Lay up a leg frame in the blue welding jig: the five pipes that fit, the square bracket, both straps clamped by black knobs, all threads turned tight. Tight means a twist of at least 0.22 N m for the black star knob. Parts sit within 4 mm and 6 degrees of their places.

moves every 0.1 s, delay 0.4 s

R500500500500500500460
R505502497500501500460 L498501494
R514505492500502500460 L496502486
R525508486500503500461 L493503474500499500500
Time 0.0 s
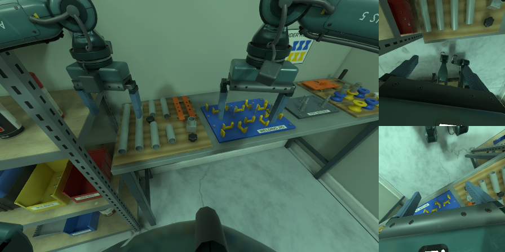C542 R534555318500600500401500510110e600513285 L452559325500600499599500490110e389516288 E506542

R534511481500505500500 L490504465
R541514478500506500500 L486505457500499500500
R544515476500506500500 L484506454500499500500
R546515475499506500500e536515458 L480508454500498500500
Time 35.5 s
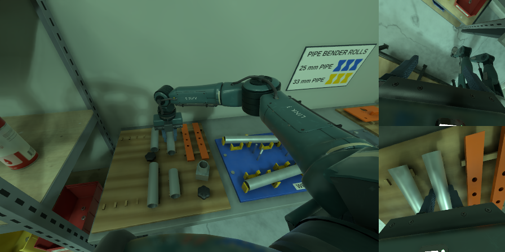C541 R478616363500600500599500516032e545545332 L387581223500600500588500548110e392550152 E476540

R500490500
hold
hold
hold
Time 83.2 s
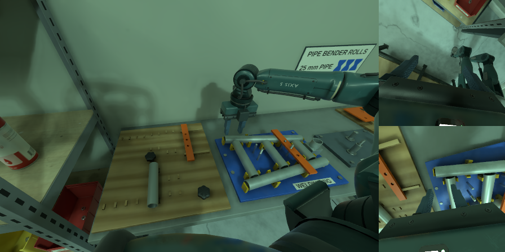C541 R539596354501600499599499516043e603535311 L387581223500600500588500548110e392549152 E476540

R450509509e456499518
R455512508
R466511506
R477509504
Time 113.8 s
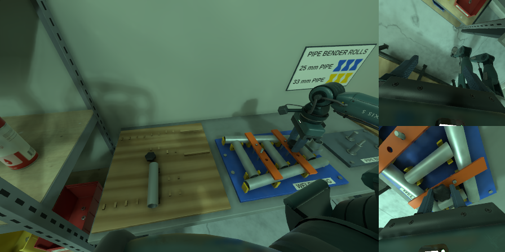C541 R598605343501600500529500596039e625545273 L387581223500600500588500548110e392549152 E476540

R500500498501559500500e500502498
R500500498501559500500
R499500498500558500500
R499500498500558500500e500502499
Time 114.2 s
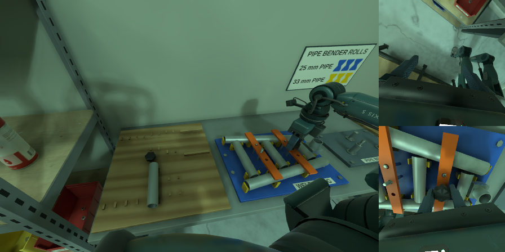C541 R598605343500600500590500543039e625546273 L387581223500600500588500548110e392549152 E476540

R499500498500559501500
R499500498500559501500
R499500498500558501500
R498500499501558501500e500502499
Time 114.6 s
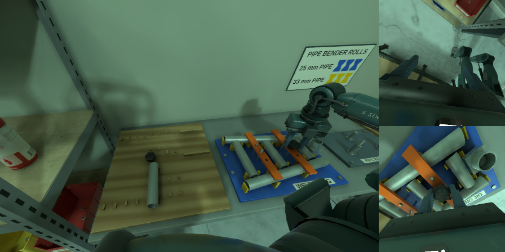C541 R598605343501600501592500461039e625546272 L386582223500600500588500548110e392549152 E476540

R498500499501559501500
R498500499501559501500
R498500499501558501500e500503498
R498500499501556501500
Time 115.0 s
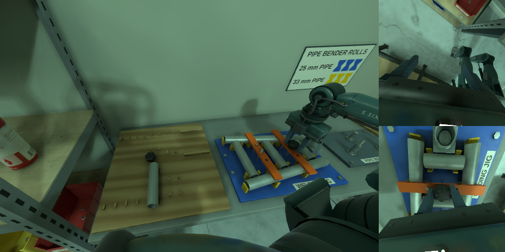C541 R598605343501600501533500406039e625546272 L386582223500600500588500548110e392549152 E476540

R498500500501546501500
R498500500501533500500
R498500500501517500500
R499500500501506500500
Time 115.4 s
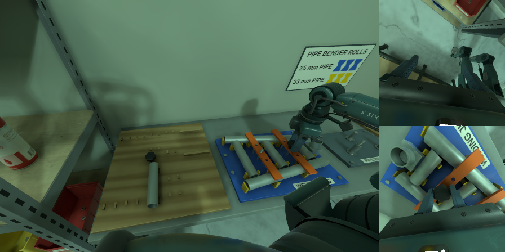C541 R598605343501600500452500412039e625547273 L386582223500600500588500548110e392549152 E476540

hold
hold
R499500500501489500510
R498500500501476500507e500502499
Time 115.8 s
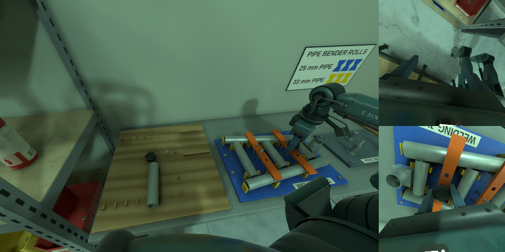C541 R598605343501600500421501438039e625547273 L386582223500600500588500548110e392549152 E476540

R499500500501460500500
R500500500500448500500
R501500500500443500500e500502499
R500500500500442500500
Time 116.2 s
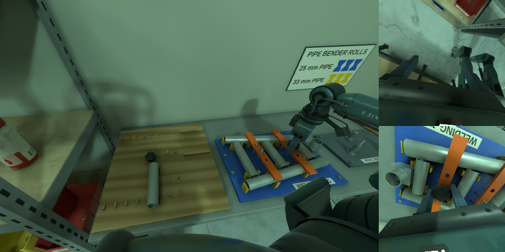C541 R598605343500600500428501431047e625546272 L387582223500600500588500548110e392549152 E476540

R500500500500442499500
R500500500500441499500
R500500500500441500500e500501499
R500500500500441500500
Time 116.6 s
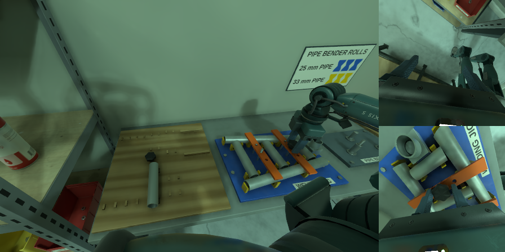C541 R598605343500600501492501400046e625547272 L387582223500600500588500548110e392549152 E476540

R500500500500442500500
R500500500500442499500e500500500
R500500500500442500500
R500500500500441500500
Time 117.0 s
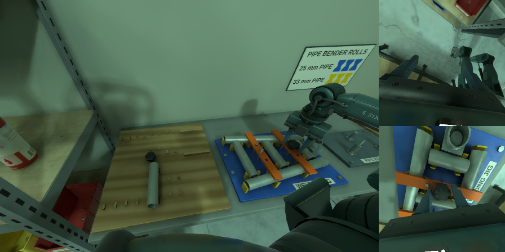C541 R598605343500600501569500427046e625546272 L386582223500600500588500548110e392549152 E476540

R500500500500441500500e500501499
R500500500500442499500
R500500500500442499500
R500501500500442500500
